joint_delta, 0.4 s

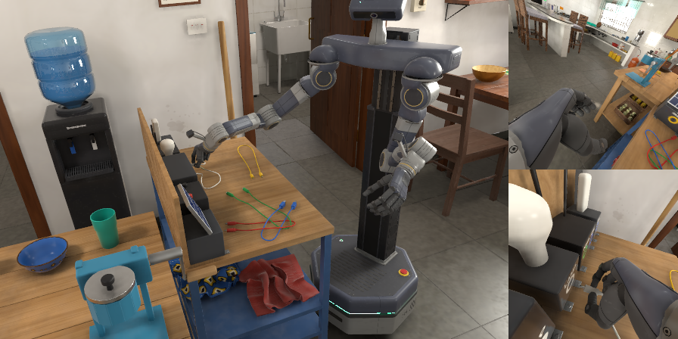R joints 48 54 -61 60 2 -90 124, 564 -523 38, 37 -17 -91, -43 -90 0, 1, tips 17 35 106, 21 56 108, 6 45 63, -11 44 55, -22 42 51. L joints 95 -12 -57 127 32 -73 25, 452 271 150, 58 -58 -57, -71 -70 0, 60, tips 15 -9 125, 21 -84 126, 4 -85 125, -12 -85 122, -28 -87 109. Torso joints 563. Base. Camera 1393 815 815, -58 -67 -46, -73 68 -6

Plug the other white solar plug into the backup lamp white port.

R466524515437508523504499t502510494i500490494m500500500r501500500l501500500 Lt500500500i500499500m500500500r500500500l500500501 B500500500
